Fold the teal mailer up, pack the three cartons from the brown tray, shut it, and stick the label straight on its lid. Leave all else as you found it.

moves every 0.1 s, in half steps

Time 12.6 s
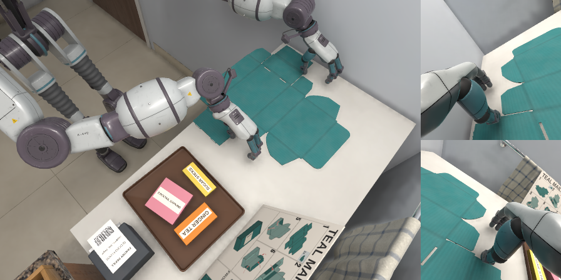C563 R522698348510599491570486430073t522512654i530606655m506606654e393653325 L596698424513599493415514550072t521486653i530395654m506394654e472649501

R454510516500490500500t499497499 L441514533t500506500
R463510514499492502500 L453514526t500507500
R474510511t498495500 L467514522t500508500
R485508510498498501500 L477512516t500509500
R491508508t498494500 L487512511
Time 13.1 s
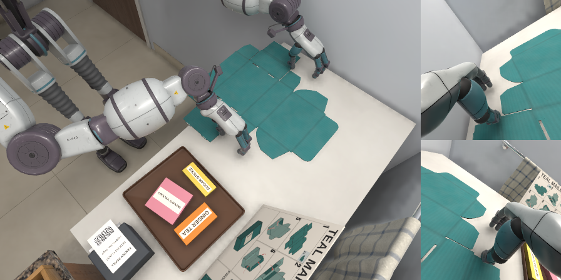C563 R515698352510599491573486433072t522513653i530606655m506606654e386657322 L586698430512599493415514550073t521487653i530395654m506394654e465652513

L494512507t500509500
R498510501t498493500 Lt500509500
Rt498493500 Lt500510500
Rt498492500 L500512500
R503498497 L499498498t500499500i500504500m500503500
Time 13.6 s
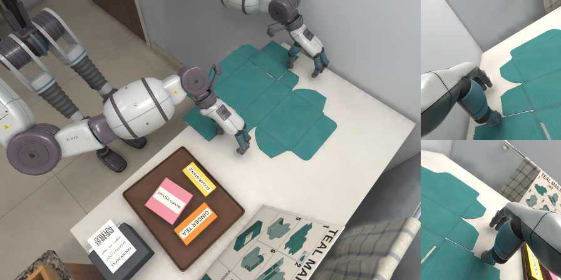C563 R514698352510599491573487433074t521511653i530606655m506606654e386657322 L586698430511599493415513550075t521490653i530395654m506394654e465652514

R508480494 L496474493499500498500t500493500i500505500m500507500
R514468502500498500500 L474458495494502492500t500489500i500505500m500505500
R519468520502492501500t501502500 L436464507491506487500t500496500i500505500m500505500
R518484540503486505500t502505500e527484508 L399488519490508485500t500497500i500505500m500505500
R521492556502480507500e530486513 L387496524486510484500t500498500i500502500m500501500
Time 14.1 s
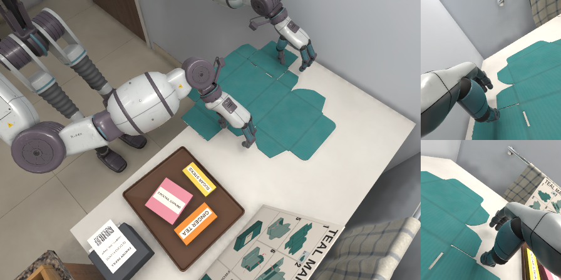C563 R518693357508599493578490438077t521508653i530606655m506606654e390654323 L571691431521597487418525552059t521482653i530403654m506403655e456654526

R524496563503478505500e530488519 L389496524486510484500t501486498i500508499m500504499
R523502565505478505500e529490523 L390498522487510486500t500499500i500501500m500501500
R524500563504478507500e531490523 L388498520487508486500t500495500i500504500m500504500
R524498563504478507500e534490526 L388498520487508486500t499505501i500497501m500500501
R523500565505480505500e532490526 L388500522488510484500m500499500
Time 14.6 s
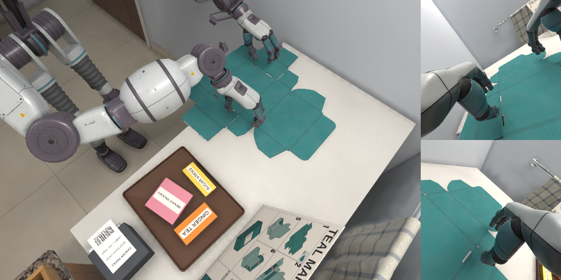C563 R525693374503600497589497455076t521510653i530606655m506606654e399651329 L543689436533591474428542555051t521477653i530406655m506405655e430657547

R525498565505480505500 L390496522486510484500t500504500
R522502560505480505500 L388498522488510484500
R520506554503482505500 L388500522488508484500
R517512542503488503500 L399514525487508486500
R515520529502492501500 L416538530485506485500
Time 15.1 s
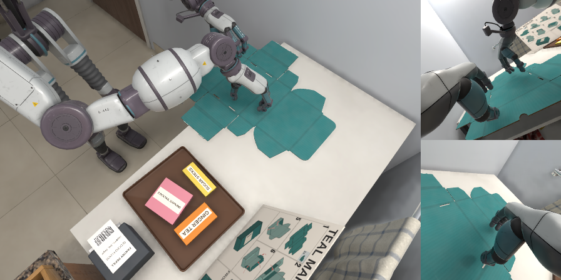C563 R530694388498600500595502469076t521510653i530606655m506606654e406649336 L515689442544581461440559554055t521480653i530404655m506404654e400657559

R510526517 L445560526489504488500
R508528509 L474572511494502492500
R505524504 L504556493497500497500
R502524501 L527530477498500499500
R500516500 L534500470
